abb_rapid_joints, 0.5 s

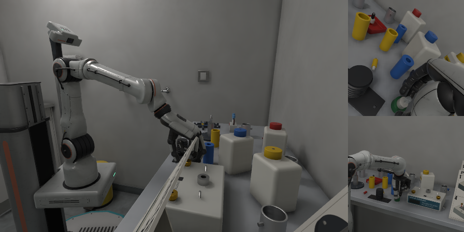R joints 29 -5 111 5 47 -41, 557 -198 902, 0 0 -100, 99 -17 0, 38, tips 21 37 177, 34 96 178, 9 96 178, -14 57 94, -30 55 85. Torso joints 293. Base. Camera 488 -845 1224, 4 97 -23, 100 -4 0
MoveAbsJ [28.6,-5.2,111.1,5.3,46.6,-41.0], vmax, fine, tool0;
g_MoveTo 37.6;
Set_thumb [21.1,37.0,176.6];
Set_index [33.6,95.9,177.6];
Set_middle [8.6,96.0,177.8];
Set_ring [-13.9,57.3,94.0];
Set_little [-29.9,55.1,84.8];
Set_torso [292.9];
Set_base [0.0,0.0,0.0];

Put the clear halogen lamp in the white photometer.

g_MoveTo 20.5;
Set_thumb [21.3,46.1,176.6];
Set_index [33.6,89.0,177.7];
Set_middle [8.5,85.6,177.9];
Set_ring [-14.0,57.4,93.9];
Set_little [-29.8,55.8,84.3];
Set_base [-0.2,0.1,0.0];
